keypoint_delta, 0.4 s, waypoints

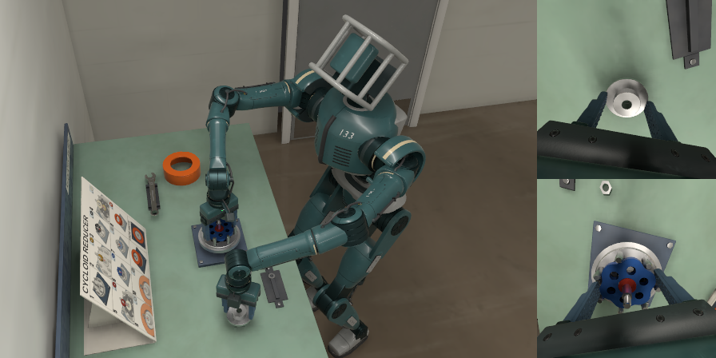R -116 1331 1190, 0 100 0, -78 0 -63, 89. L -47 1362 914, 1 100 0, 96 0 -29, 62. Base. Camera 1408, 2 68 73, 100 -3 0

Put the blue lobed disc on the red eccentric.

R500500500493500494507500506 L499502501502499499502501498 B500500500
